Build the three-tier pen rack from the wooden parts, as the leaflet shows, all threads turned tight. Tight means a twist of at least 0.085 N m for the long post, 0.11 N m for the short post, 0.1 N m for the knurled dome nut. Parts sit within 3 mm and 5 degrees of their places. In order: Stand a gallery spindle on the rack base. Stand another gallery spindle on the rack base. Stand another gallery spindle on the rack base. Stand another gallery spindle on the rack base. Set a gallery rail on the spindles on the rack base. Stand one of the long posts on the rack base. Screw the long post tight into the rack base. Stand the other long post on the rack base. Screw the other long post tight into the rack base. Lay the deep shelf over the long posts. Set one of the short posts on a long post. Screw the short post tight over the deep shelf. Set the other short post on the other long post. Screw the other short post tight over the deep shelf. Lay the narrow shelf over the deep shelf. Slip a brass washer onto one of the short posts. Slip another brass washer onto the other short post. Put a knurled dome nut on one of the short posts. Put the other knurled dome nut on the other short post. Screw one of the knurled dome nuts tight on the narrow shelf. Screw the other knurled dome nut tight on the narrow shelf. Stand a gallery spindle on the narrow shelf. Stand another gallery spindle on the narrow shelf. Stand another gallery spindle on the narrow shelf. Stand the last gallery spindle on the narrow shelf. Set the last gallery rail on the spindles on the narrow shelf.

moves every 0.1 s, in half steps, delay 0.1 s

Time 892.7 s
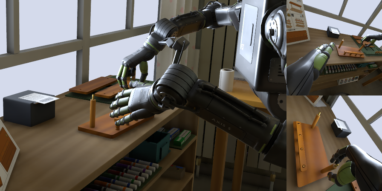C515 R495592628495600498411495454025t515527624i524567625m506567625r490540562l478540557e570533695 L514576513535558574592493462029t556396574i527357597m504347602r482355597l461378587e587574445

R497498503497432500500l500500502
R497496503497432500500r500500502
R497498500497430500500r500500502l501500501
R499498499499428501500r500500502
R499496499499416501500e449516484
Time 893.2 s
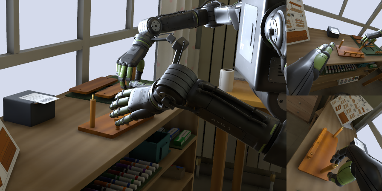C515 R494592628498600495463495407025t515527624i523566626m506567625r490540565l479539559e566535694 L514576513535558574592493462029t556396574i527357597m504347602r482355597l461378587e587574445

R499496499499404499500
R499496499499398499500
R499498499499398499500t500502501i500496500m501497501
R499498499500430500500t500504500i500495500m501496500
R501498499500470500500i500494500m500495500
